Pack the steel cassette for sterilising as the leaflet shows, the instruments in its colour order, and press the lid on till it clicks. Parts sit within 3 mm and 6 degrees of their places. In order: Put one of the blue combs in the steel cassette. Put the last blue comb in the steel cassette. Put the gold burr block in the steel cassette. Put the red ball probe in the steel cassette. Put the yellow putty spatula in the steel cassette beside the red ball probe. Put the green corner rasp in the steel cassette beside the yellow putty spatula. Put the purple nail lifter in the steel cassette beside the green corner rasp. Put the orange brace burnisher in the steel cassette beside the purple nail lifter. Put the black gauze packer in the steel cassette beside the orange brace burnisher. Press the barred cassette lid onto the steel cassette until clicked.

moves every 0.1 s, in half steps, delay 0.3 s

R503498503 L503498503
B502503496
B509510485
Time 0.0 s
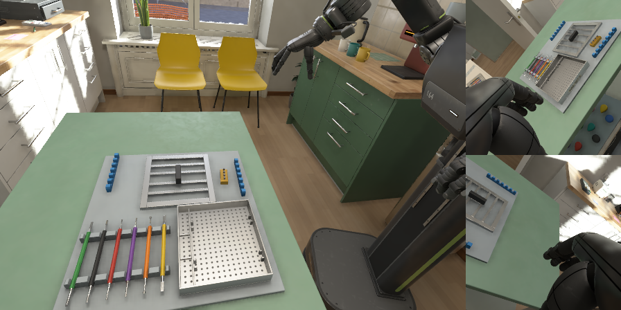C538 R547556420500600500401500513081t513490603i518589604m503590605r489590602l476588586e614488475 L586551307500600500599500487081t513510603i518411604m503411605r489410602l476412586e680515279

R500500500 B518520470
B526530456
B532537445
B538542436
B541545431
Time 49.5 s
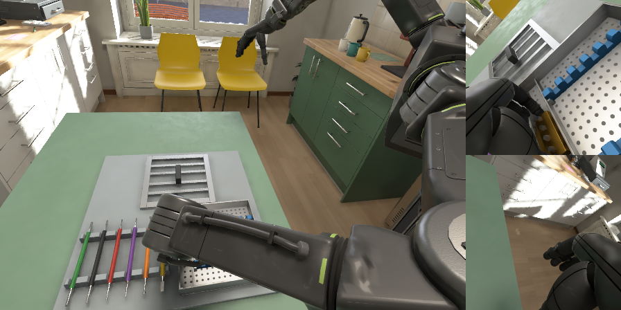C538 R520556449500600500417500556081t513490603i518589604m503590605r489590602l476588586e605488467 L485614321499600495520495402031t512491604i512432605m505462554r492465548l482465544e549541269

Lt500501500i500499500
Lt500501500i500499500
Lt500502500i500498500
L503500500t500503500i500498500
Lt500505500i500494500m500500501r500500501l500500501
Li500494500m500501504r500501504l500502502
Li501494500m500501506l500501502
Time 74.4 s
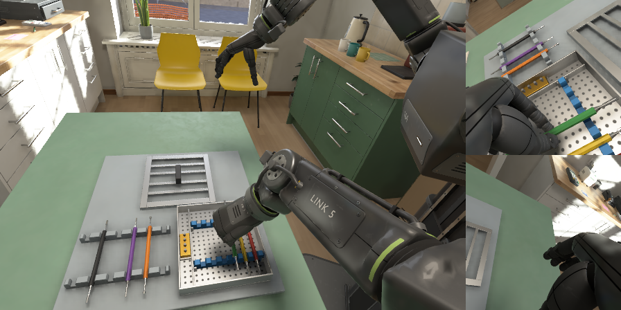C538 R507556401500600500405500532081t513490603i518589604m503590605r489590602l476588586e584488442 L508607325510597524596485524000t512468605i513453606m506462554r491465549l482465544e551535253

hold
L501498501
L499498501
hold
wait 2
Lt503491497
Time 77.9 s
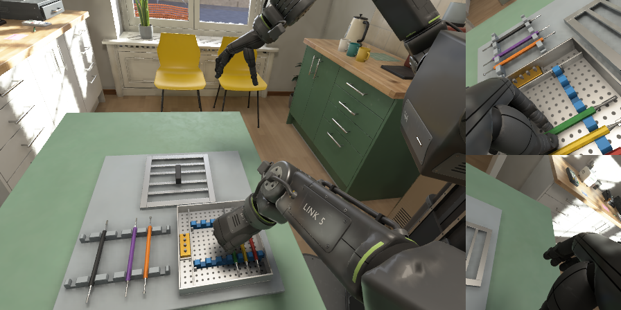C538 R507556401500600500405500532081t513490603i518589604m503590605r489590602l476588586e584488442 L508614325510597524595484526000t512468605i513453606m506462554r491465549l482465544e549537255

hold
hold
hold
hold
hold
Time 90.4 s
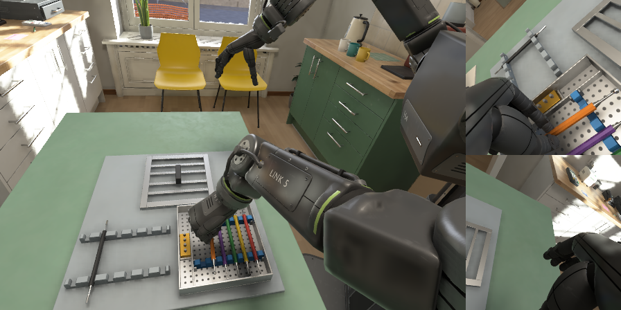C538 R507556402500600500405500532081t513490603i518589604m503590605r489590602l476588586e584488442 L498607323515599503596485524000t513470605i514454606m505462554r491465549l482466544e542531262

L503520500499492499500
L501526501
L501524501500496500500
L501520501
L503516500
hold
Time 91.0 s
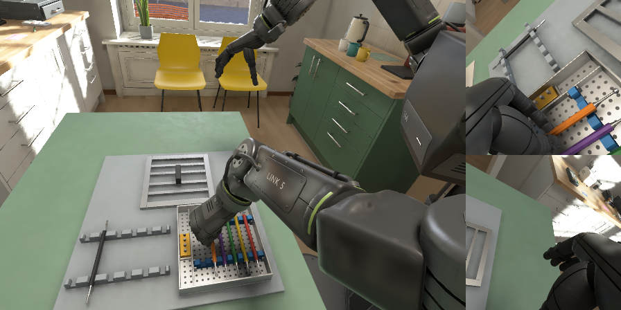C538 R507556401500600500405500532081t513490603i518589604m503590605r489590602l476588586e584488442 L498610323516599503595484526000t513470605i514454606m505462554r491465549l482466544e541532264

hold
hold
hold
Lt501496499i500504499
Lt499500500i500501500
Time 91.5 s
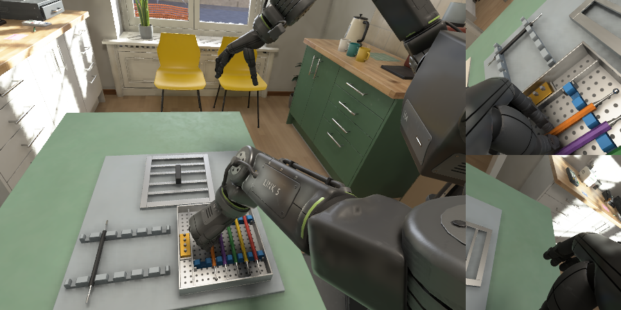C538 R507556401500600500405500532081t513490603i518589604m503590605r489590602l476588586e584488442 L498614323516599504595484527000t513470605i514454606m505462554r491465549l482466544e540533264

Lt500501500i500499500
Lt500502500i500499500
Lt500502500i500498500
Lt501503500i500497500
Lt500505500i499494499m500501502r500500502l500500501
Lt500502499m500501504r500501504l500502502
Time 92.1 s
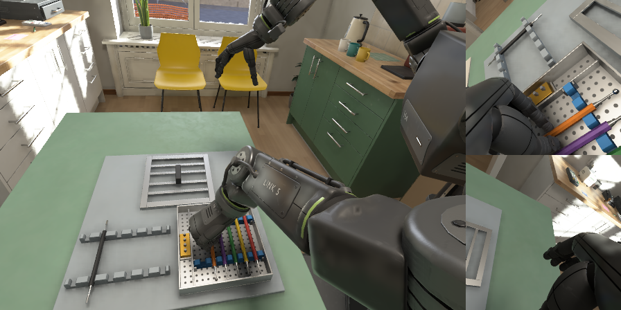C538 R507556401500600500405500532081t513490603i518589604m503590605r489590602l476588586e584488442 L498613323516599504595484527002t512471605i514453606m505462554r491465549l482466544e540533264

Lt500501500m500500504r500501503l500501504
Lt500501500m500499503
L503486503m500499503r500500502l501500503
L501462501
L480450497i500501500
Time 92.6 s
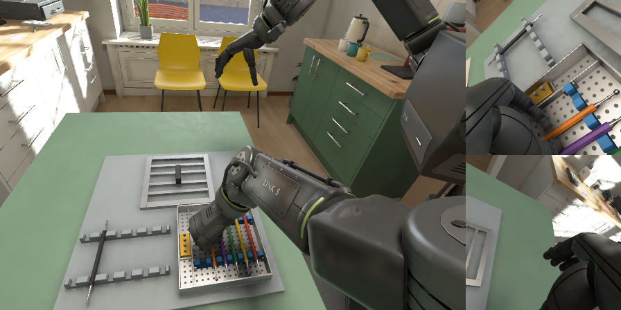C538 R507556401500600500405500532081t513490603i518589604m503590605r489590602l476588586e584488442 L498614323516599504595484527007t512474604i513447605m506463558r492466552l482467546e540533264

L446454489500502503500m500500501r500500502l500500501e497482506
L411470483500504506500e488484519
L384484479499508507500
L371492475497508509500m500501501
L365494475499508510500
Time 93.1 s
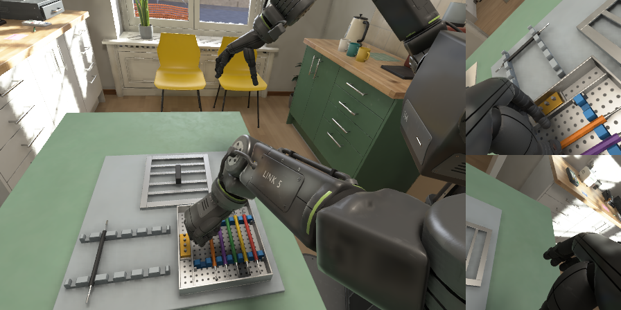C538 R507556401500600500405500532081t513490603i518589604m503590605r489590602l476588586e584488442 L496608323515599504595484527008t512475604i513447605m506462561r492466554l482467549e541531263

L365496472497508511500
L365496472497508511500e463514564
L374504475499508510500e461522571
L389518479499506510500
L419534486
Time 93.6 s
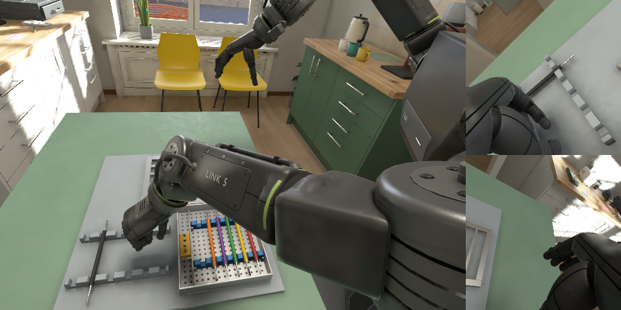C538 R507556401500600500405500532081t513490603i518589604m503590605r489590602l476588586e584488442 L470605318512599502597488522007t512475604i513447605m506463562r492466555l482467550e536531271

L455550492499502507500
L484548496
L499532499
hold
hold
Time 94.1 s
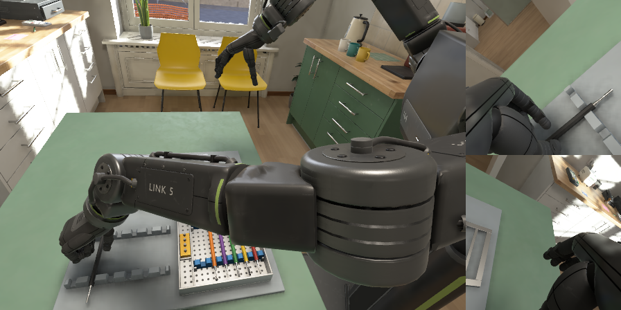C538 R507556402500600500405500532081t513490603i518589604m503590605r489590602l476588586e584488442 L446610313507600501598493518007t512475604i513447605m506463562r492466555l482467550e529538284

hold
hold
Lt500495500i500505500
hold
Lt500495500i501505500
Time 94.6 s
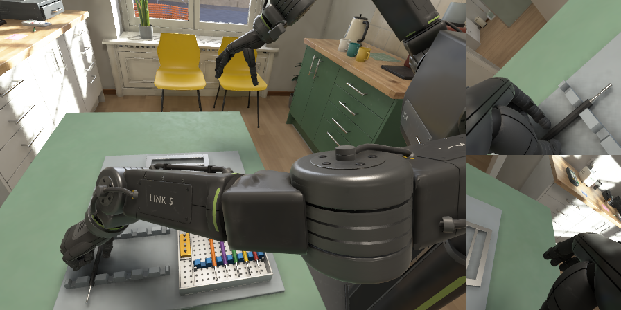C538 R507556401500600500405500532081t513490603i518589604m503590605r489590602l476588586e584488442 L445615313506600501598494518007t512475604i513447605m506463562r492466555l482467550e529540286

Lt500495500i501505500
Li501505500
Lt500498499i500503499
Lt501494498i501507497m500500498r500500499l500500499
Lt501493497i501507496m500500497r500500497l501500498
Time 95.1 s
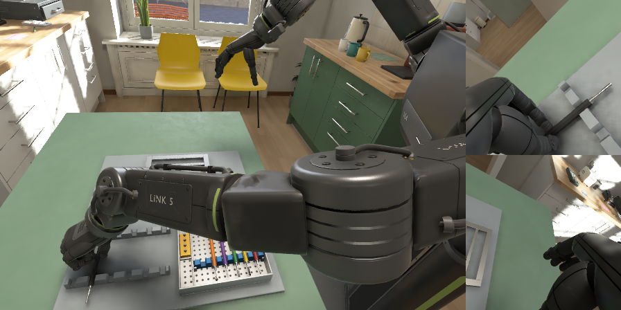C538 R507556401500600500405500532081t513490603i518589604m503590605r489590602l476588586e584488442 L445615313506600501598494518000t513470605i514452606m506463562r492466555l482467550e529540285

L504484501t501491497i501508497
L504462501m500500497l501500498
L518446504r500500498l501500498
Re497504500 L545444511500498500500m500500497r500500498e514456463
L579456516
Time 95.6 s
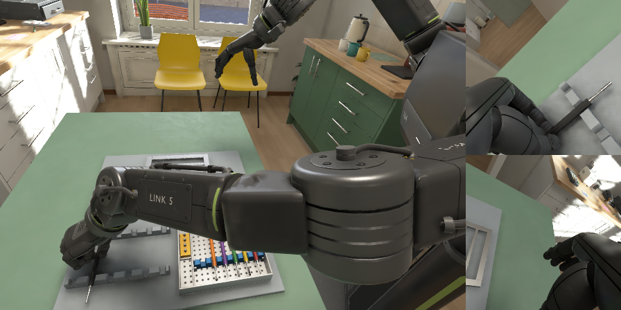C538 R507556401500600500405500532081t513490603i518589604m503590605r489590602l476588586e584488442 L445614313506600501598494518000t513469604i514453605m506463559r492466553l482467548e529540285

L609474522500496497500t501492498m500500497r500499498l500500498
L629488525501496496500
L638496528501494496500
L639498529501494496500e530488454
L639498529500494494500
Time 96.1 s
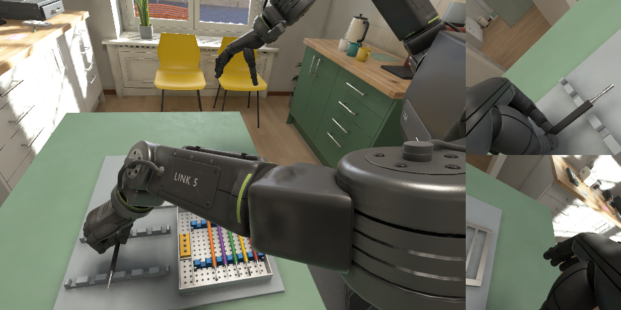C538 R507556401500600500405500532081t513490603i518589604m503590605r489590602l476588586e584488442 L455605315505600501598495519000t513469604i514453605m506463556r492466550l483467546e533532276

L626504525r500499499l500499499
L605514521
L575518514500498497500
L543514508
hold
